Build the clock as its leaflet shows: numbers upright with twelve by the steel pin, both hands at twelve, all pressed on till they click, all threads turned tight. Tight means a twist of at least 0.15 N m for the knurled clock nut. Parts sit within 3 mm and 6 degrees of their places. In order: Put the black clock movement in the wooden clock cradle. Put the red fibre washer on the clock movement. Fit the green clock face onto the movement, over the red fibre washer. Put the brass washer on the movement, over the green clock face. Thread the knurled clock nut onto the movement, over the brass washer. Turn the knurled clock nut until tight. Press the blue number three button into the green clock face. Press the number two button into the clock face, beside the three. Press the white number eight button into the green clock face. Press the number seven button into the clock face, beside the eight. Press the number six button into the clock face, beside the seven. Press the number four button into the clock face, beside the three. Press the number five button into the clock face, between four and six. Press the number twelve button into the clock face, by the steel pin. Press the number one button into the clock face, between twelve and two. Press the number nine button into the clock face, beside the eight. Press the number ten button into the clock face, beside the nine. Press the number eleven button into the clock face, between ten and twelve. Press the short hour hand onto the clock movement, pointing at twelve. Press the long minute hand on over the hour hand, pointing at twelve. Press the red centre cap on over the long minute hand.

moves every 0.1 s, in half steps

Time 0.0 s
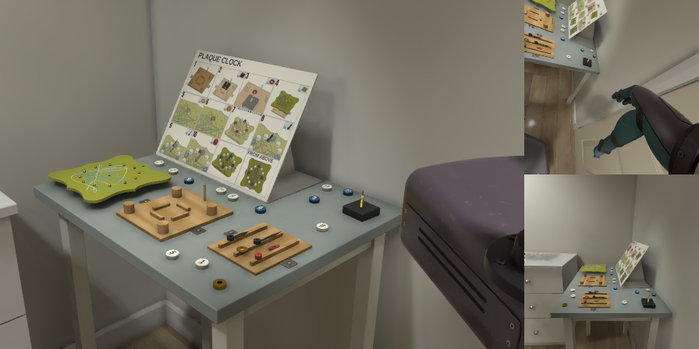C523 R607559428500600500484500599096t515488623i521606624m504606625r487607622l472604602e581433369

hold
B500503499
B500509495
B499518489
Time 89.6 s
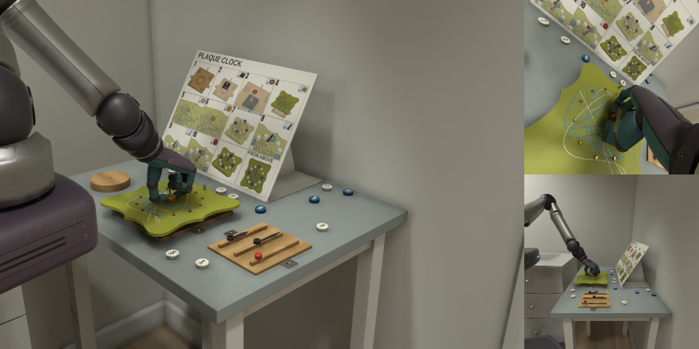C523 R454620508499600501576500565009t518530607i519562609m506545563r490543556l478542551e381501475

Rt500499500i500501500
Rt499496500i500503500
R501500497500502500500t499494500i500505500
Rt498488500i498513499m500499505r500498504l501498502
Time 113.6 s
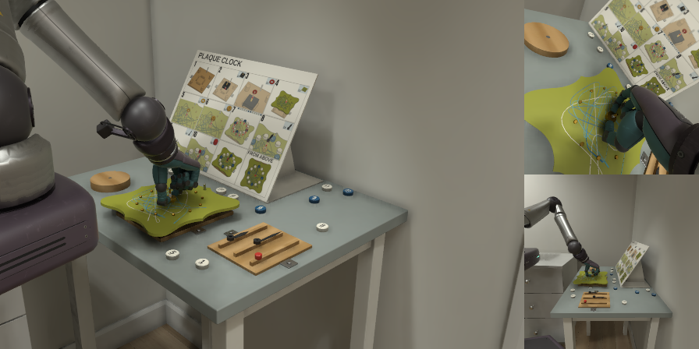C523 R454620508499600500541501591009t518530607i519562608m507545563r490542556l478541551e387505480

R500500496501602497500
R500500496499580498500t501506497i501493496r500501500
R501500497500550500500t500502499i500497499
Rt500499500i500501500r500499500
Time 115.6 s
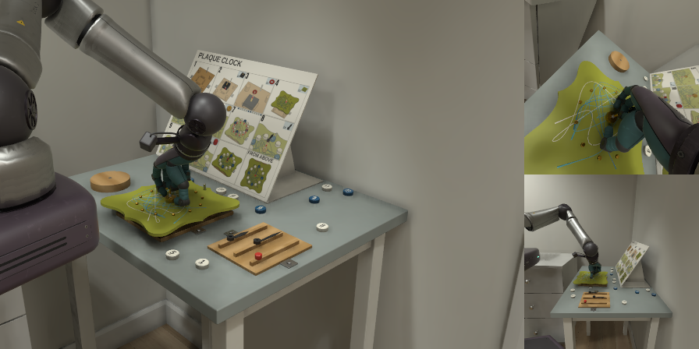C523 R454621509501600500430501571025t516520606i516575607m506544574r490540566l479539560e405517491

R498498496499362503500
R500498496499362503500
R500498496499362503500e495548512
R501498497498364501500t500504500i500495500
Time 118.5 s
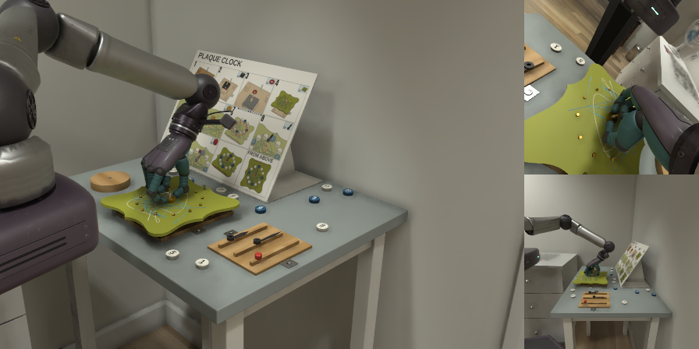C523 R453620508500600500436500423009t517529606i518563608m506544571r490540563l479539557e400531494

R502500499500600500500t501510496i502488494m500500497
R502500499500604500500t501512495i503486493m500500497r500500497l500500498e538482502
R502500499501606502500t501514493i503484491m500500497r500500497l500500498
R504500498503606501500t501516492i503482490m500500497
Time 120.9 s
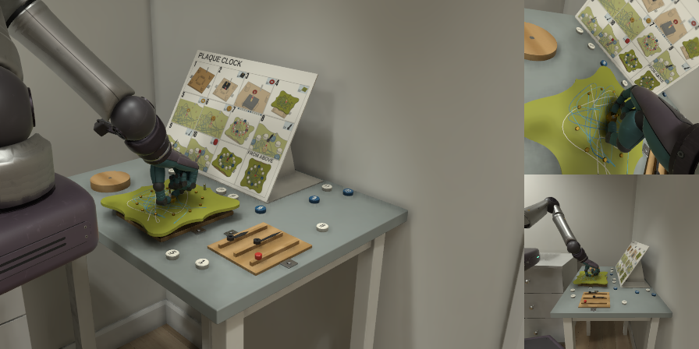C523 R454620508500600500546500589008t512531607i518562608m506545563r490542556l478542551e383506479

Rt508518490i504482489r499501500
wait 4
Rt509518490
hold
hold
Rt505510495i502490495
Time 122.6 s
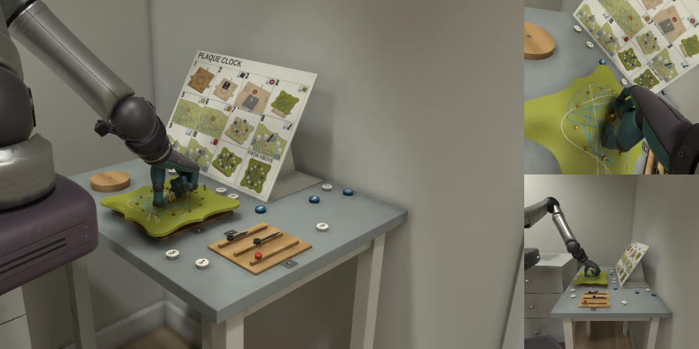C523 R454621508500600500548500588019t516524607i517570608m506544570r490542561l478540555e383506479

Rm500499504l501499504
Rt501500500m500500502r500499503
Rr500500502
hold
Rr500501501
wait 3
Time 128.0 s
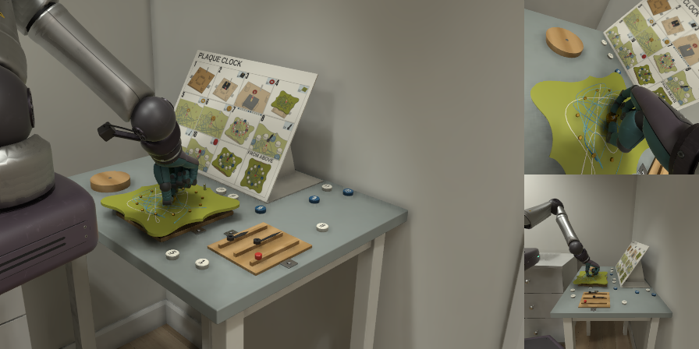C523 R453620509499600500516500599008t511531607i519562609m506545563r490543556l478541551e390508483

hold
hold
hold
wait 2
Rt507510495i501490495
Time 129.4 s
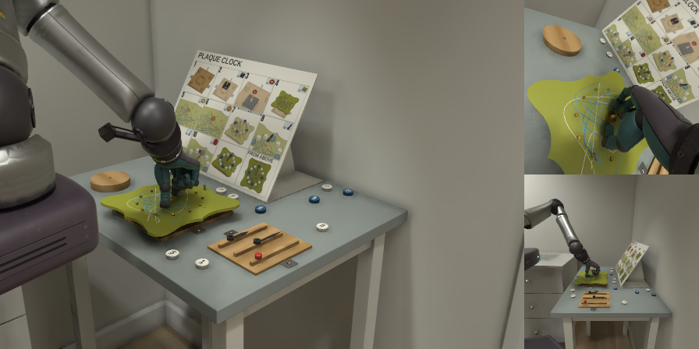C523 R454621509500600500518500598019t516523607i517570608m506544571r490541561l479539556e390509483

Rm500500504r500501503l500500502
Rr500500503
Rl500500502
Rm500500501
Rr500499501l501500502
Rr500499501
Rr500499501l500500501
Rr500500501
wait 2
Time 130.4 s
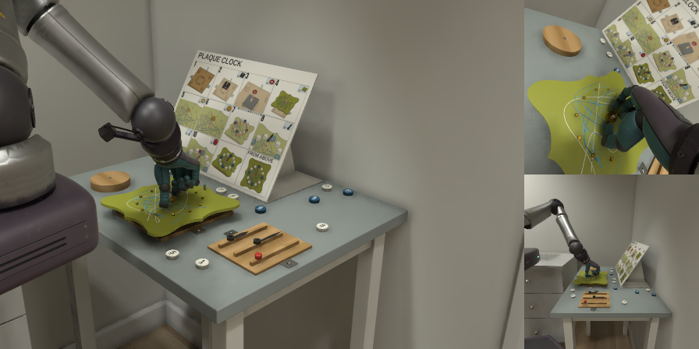C523 R454621509500600500518500598018t516524607i517570608m506544574r490540566l478539560e390509483

R503488496
R508478493t500498499i499502500
R532472487500494500500
R561476478500488500500i500501500e552498517
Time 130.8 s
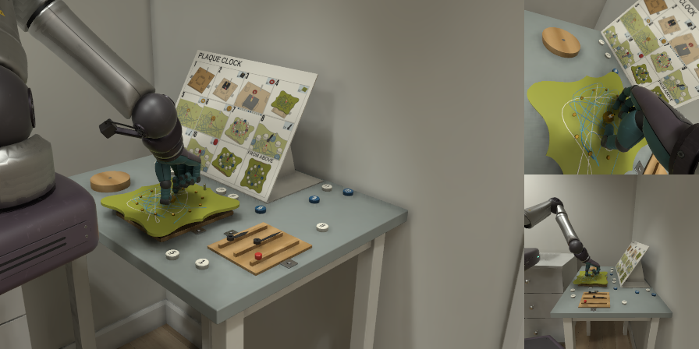C523 R455618508500600500517500599020t516523606i517571608m506544574r490540566l478539560e391506482

R595482469500482500500e586518533
R617490459500478500500e615532540
R630494454500476500500e634536537
R634498450500476500500e643540529
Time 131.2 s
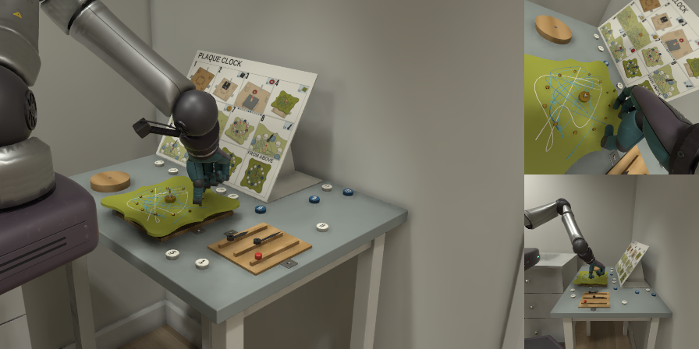C523 R473616503500600500505500600020t516522606i517571608m506544574r490540566l478539560e408510488

R634498450500476500500e642542518
R635498451500476500500e647546507
R637498455500474500500e646548496
R637500464500474500500e638546486
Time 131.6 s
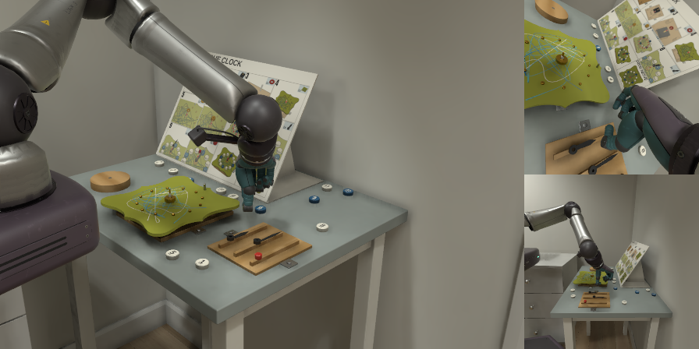C523 R492616496500600500493500600020t516522606i517571608m506544574r490540566l478539560e431517490

R635500493502472499500e628550480
R626498527502470499500e613552477
R604498569502470499500e585550481
R580498600500472500500e562546484
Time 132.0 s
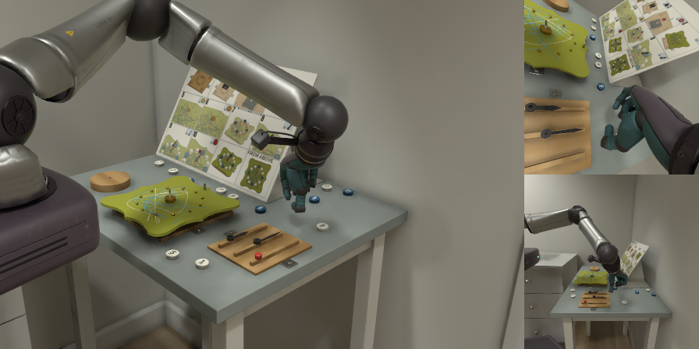C523 R517616498500600500474500597021t516522606i517571608m506544574r490540566l478539560e451525487

R556500620500474500500e548546488
R544500626502476499500e543548488
R535504620502476499500
R531510606502478499500
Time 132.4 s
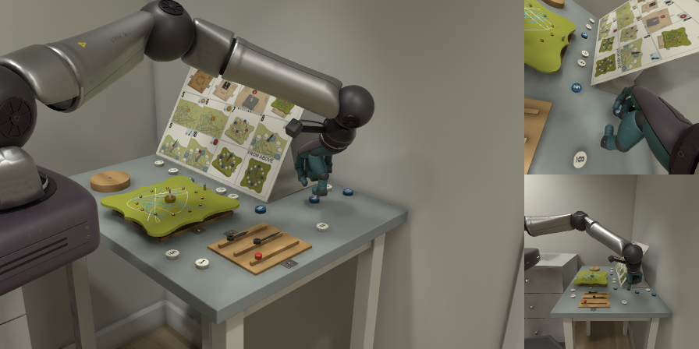C523 R526616518500600499460501592021t516522606i517571608m506544574r490540566l478539560e459533485

R523522583502482499500
R516530562502486499500
R509530538
R504524520502494499500
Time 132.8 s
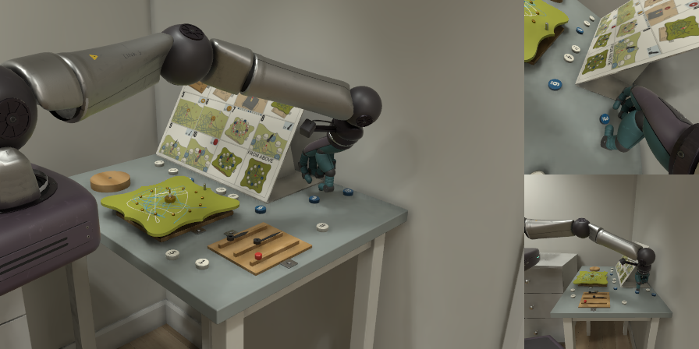C523 R529620529500600499452501588021t516522606i517571608m506544574r490540566l478539560e466542481

R500514509
hold
hold
hold
hold
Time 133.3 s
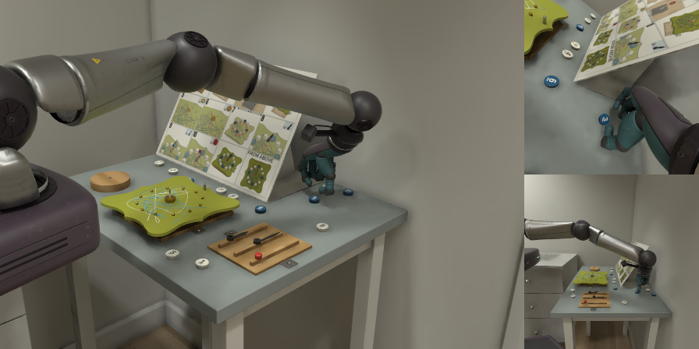C523 R529623531500600500450500587021t516522606i517571608m506544574r490540566l478539560e467544481

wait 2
R499506498
R498516496
R498524496
R498526496503500501500
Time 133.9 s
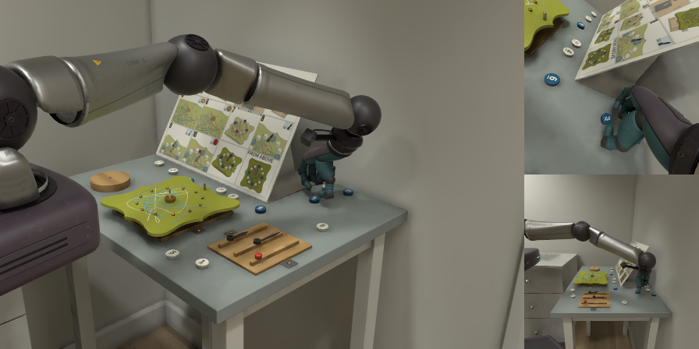C523 R529625531500600500450500587021t516522606i517571608m506544574r490540566l478539560e468545481

R499524498
R499520498t501504500i501495500
R499512498
R499504498500502500500t501504500i501495500
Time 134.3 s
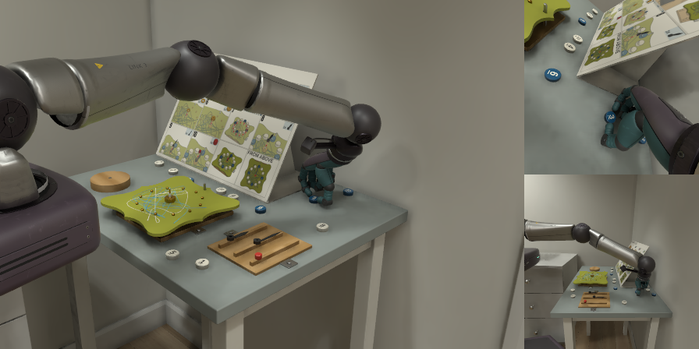C523 R529629531500600501450499587015t517526606i518567608m506544574r490540566l478539560e469548480

Ri500495500
Rt500502500i500495500
Rt500502500i500495500
Rt500499500i500499500
Rt500502499i500497498m500500499r500500499l501500499
Rt500506498i501494497m500500497r500500497l501500497
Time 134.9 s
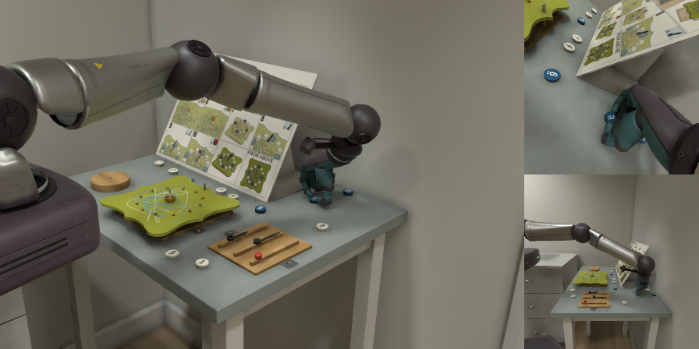C523 R529629531500600500451499587011t517527606i518563608m506544574r490540566l479539559e468547480

R499494498t501511496i502490495
R499484498t501512495i502488494m500500497r500500497l501500497
R497468495t501513494i503486493m500500497r500500497l501501497
R495450491500504500500t501514494i503485493m500500497r500500497
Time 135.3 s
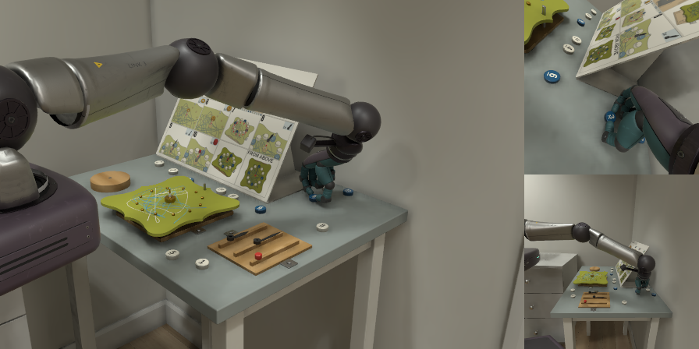C523 R529627531500600500451499587009t518529607i518563608m506544570r490540562l479539556e468546480

R484438475500508500500i503485492m500500497r500500497l500500498
R469432451500514500500m500500497r500500497l500500498
R451440422500516500500
R437458400500516500500m500500497r499501498l500501498
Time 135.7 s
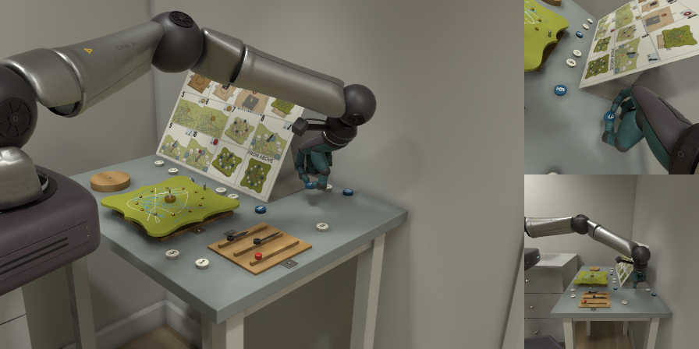C523 R525617524500600501457499590009t517529607i519563609m506544566r491540558l479540553e460535485

R429476386498516501500e427438524
R426490381498514501500e433450518
R419496385498516501500m500501498r500501499l500501499e438460516
R408500393498516501500
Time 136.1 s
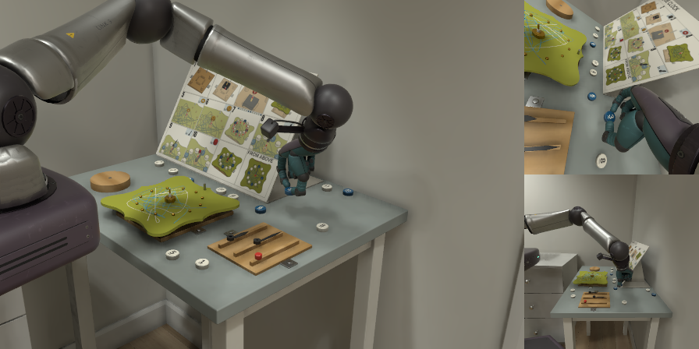C523 R513614506500600501465499594009t517529607i519563609m506544564r490541557l479541551e448524488

R395500411498516501500
R381500435498516501500t502514493r500502499l500501500
R371500463500516500500
R366500489498514501500e388458504
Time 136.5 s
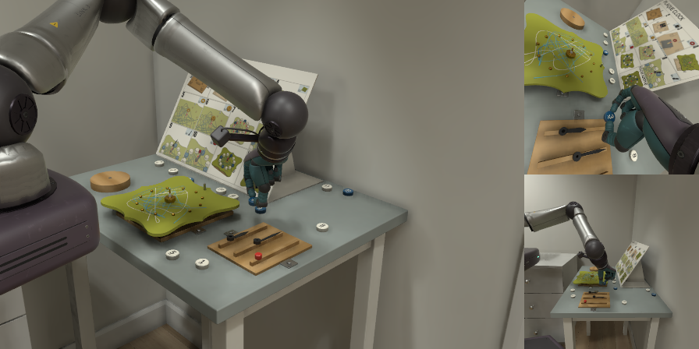C523 R495614494500600501474499597010t518529607i519563609m506545563r490543556l478542551e434517490

R374500503498514501500e386466500
R387500509498512501500e395472496
R403500510500510500500e408474491
R421498509501508502500e424476489
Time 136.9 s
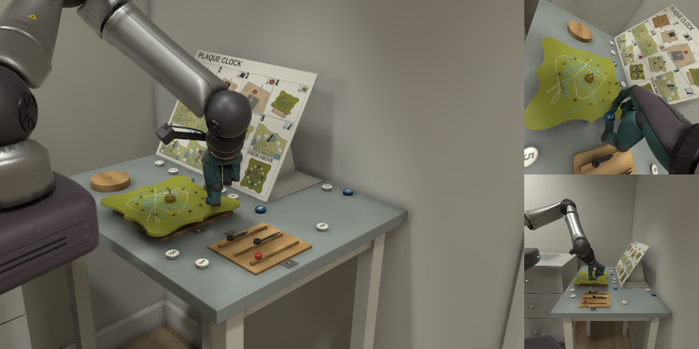C523 R475614495500600501482499598010t518529607i519563609m506545563r490543556l478542551e416511489

R438498507501506502500
R457498505
R474500503
R488500500
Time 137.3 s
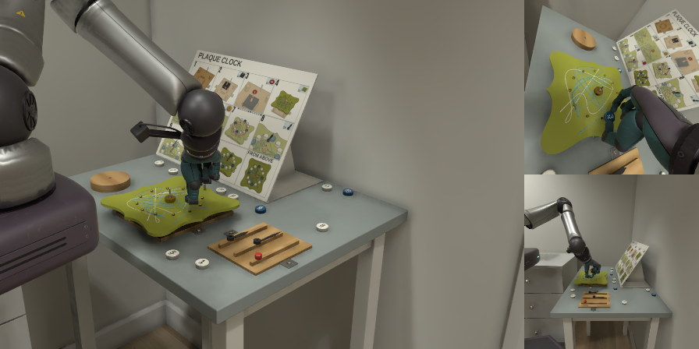C523 R467614497500600501484499599010t518529607i519563609m506545563r490543556l478542551e408508487

hold
hold
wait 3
R499498498500502500500
hold
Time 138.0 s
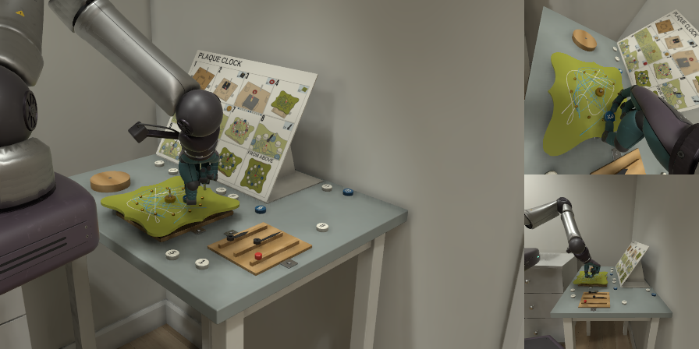C523 R466614497500600501485499599010t518529607i519563609m506545563r490543556l478542551e408508487

hold
hold
R502508499497502499500
R502518499496504500500
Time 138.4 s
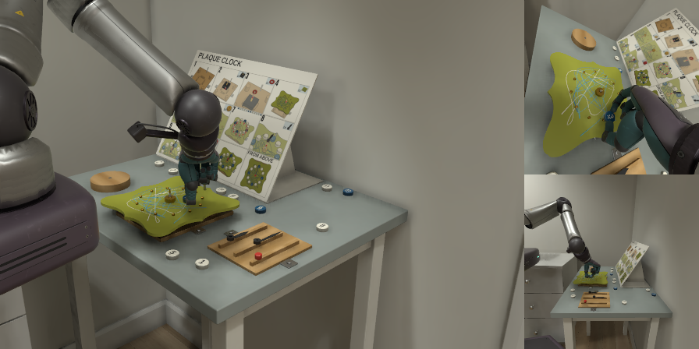C523 R466614497500600500486500599010t518529607i519563609m506545563r490543556l478542551e408508487

R503526501494506501500
R502526499496506500500
R502524499
R502520499
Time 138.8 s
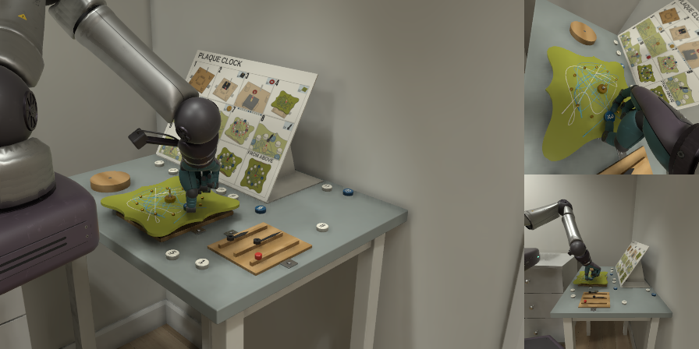C523 R466619497500600498489502599010t518529607i519563609m506545563r490543556l478542551e408511489

R501518497
R501516497
R499514498
hold
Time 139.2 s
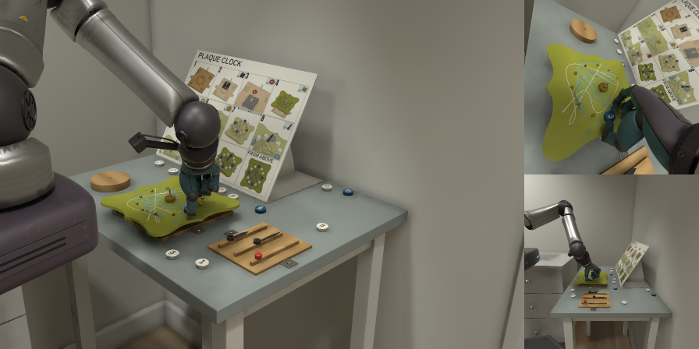C523 R466620497500600498489502599010t518529606i520563608m506545563r490543556l478542551e408512489

R500512500
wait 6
R502506499
R502500499t500510496i500488495
Rt500504499i500496499e496504502
Rt500499500i500501500
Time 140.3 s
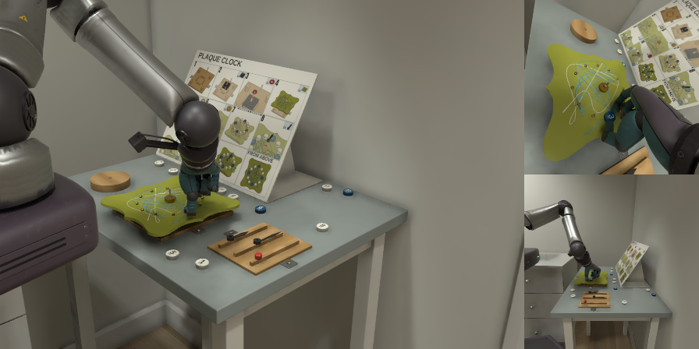C523 R466620497500600497489502599010t518529607i519563608m506545563r490543556l478542551e408512489

Rt500496500i501503500
Rt499494500i500505500
Rt499493501i499507500m500499505r500498504l501498502
R500498496t499497500m500499506r500499503l500499503
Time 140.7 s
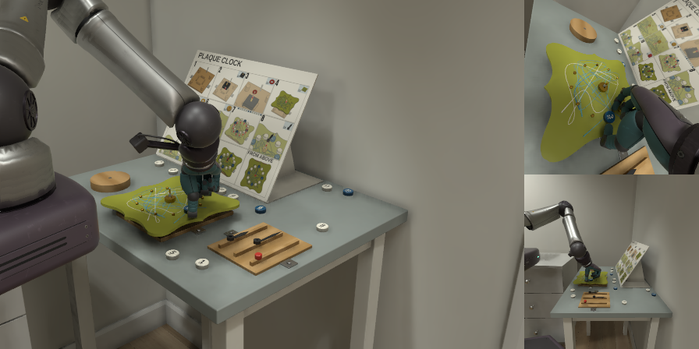C523 R466620497500600497489502599020t517522607i518569608m506544565r490542558l478541552e408513489

Ri498503500m500500506r500498506l501498505
Rt500501499m500500506r500500504l500499503
R499488498i499500500m500500505r500500504
R499480503500498500500i500501500r500500502l500500502
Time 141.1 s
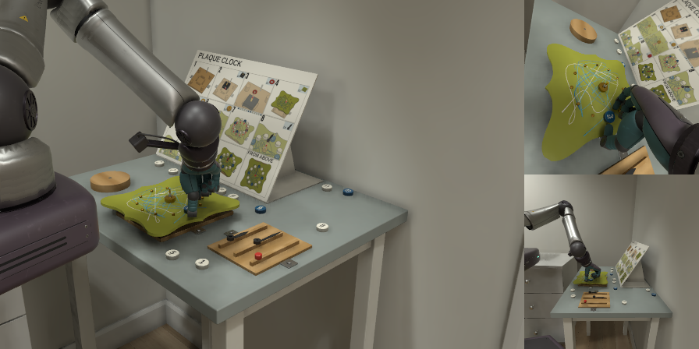C523 R466619497500600497489502599020t517523606i517571608m506544573r490541563l478540556e408512489

R494476519500494500500m500500502r500500502
R488478541500486500500t499500500r500500502
R481484565500476500500l500500502e479498495
R475488584500466500500r500499501e481506499
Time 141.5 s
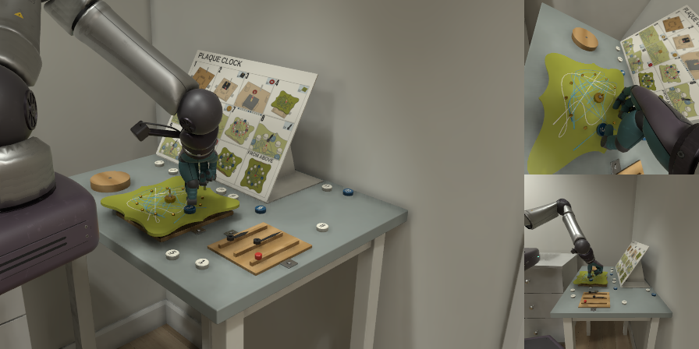C523 R464616503500600497482503598020t517523606i517572608m506544574r490541565l478540558e406510488

R470492600501462502500r500499501e484514504
R467496611503458501500e490520507
R465498619503458501500e494526510
R464500622503458501500e500528512
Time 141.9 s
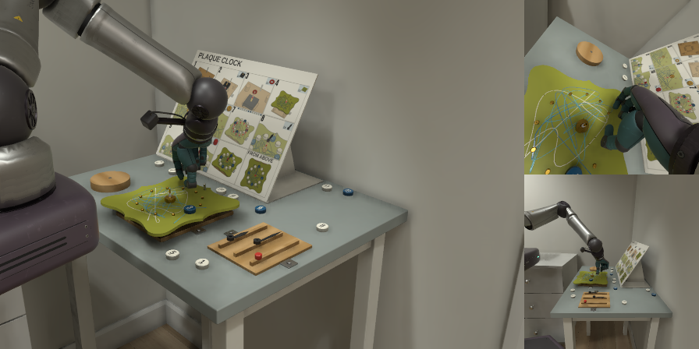C523 R459616523500600498457502590020t516523606i517572608m506544574r490540566l478540559e403513489

R463498625503458501500e503534514
R462498623503460501500
R462498623503460501500
R464498622503460501500
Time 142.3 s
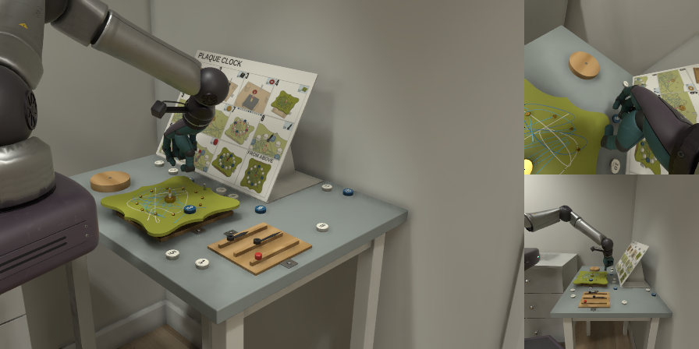C523 R452616545500600498437501578020t516523606i517572608m506544574r490540566l478540559e405519491

R466500617503458501500
R469504606503460501500
R474510587503464501500
R479514571503468501500
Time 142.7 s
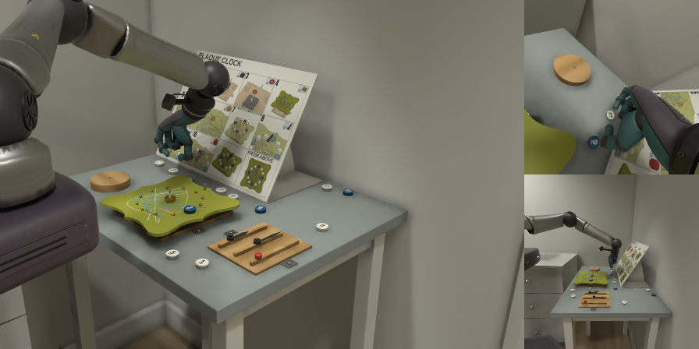C523 R447617562500600499421501561020t516523606i517572608m506544574r490540566l478540559e411527495

R485522552503474501500
R487528539503480501500
R492530523503486501500
R497524511503490501500
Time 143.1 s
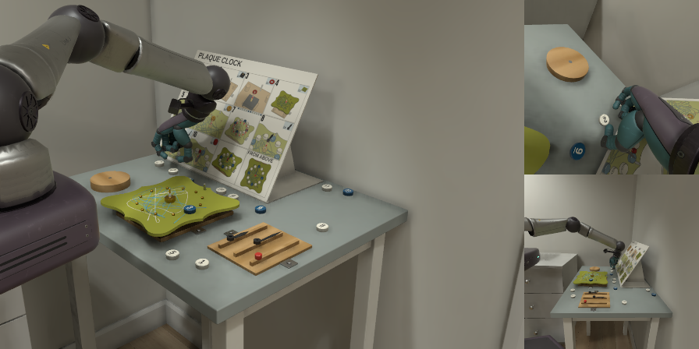C523 R445622569500600499414500552020t516523606i517572608m506544574r490540566l478540559e417536496

hold
hold
R501500497
hold
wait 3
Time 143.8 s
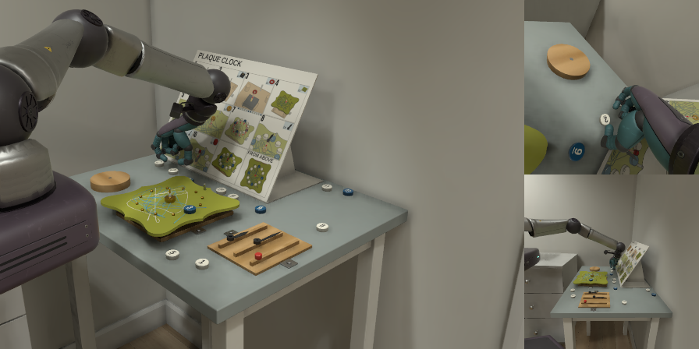C523 R445623569500600500414500550020t516523606i517572608m506544574r490540566l478540559e419538496

hold
R501506497
R501514497
R500522496
R498524496499500498500
